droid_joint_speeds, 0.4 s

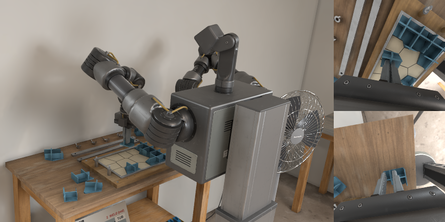R joints 110 20 -122 137 -69 -2 -74, 373 -218 50, 2 -17 -98, -100 -9 0, 17. L joints 111 3 -118 97 -61 18 -72, 503 47 88, -1 0 -100, -97 -24 0, 3. Torso joints 709. Base. Camera -739 1078 808, 66 -67 -33, -69 -72 8

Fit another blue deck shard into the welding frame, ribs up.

[0.00, -0.01, 0.00, 0.00, 0.00, 0.00, 0.01, 0.85, -0.05, -0.14, -0.06, -0.12, 0.07, 0.01, -0.36, 1.00, 0.000, 0.000, 0.000, 0.000]
